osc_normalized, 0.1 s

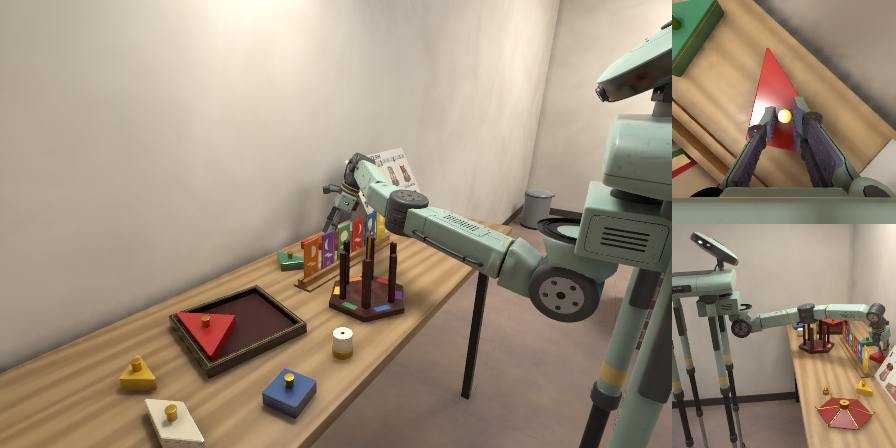R 927 -236 55, 33 27 -90, 63 -78 0, 21. Base. Camera 230 751 517, 53 -78 -34, -83 -56 0

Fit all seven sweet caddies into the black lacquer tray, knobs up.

[0.000, 0.000, 0.000, 0.000, 0.000, 0.000, 0.80, 0.000, 0.000, 0.000]
